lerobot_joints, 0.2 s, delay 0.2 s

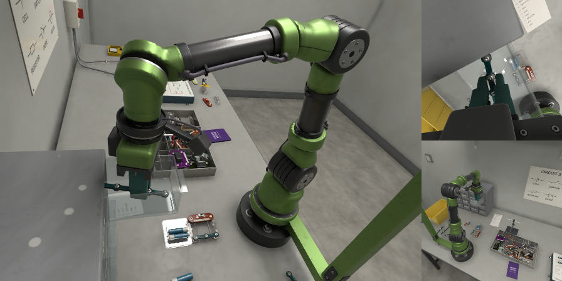R joints -16 7 -8 97 -26 92 -2, 364 55 256, -1 0 -100, -30 -95 0, 13. Camera 398 370 622, -33 -72 -61, -94 27 19
{"j1.pos": -16.3, "j2.pos": 6.7, "j3.pos": -8.5, "j4.pos": 97.2, "j5.pos": -26.2, "j6.pos": 91.9, "j7.pos": -2.3, "grip.pos": 14}

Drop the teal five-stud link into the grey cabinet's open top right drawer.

{"j1.pos": -16.5, "j2.pos": 6.5, "j3.pos": -8.3, "j4.pos": 98.8, "j5.pos": -25.5, "j6.pos": 89.2, "j7.pos": -1.2, "grip.pos": 30}
